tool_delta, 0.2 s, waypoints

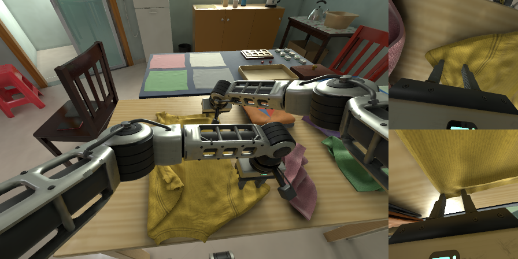R 82 456 544, -4 86 50, -100 0 -9, 37. L 170 459 214, 0 100 0, -100 0 -9, 43. Base. Head -6 46. Camera 1234, 0 72 70, 100 0 0

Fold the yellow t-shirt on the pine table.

R501505501500500500485 L500506502500499500485 B500500501
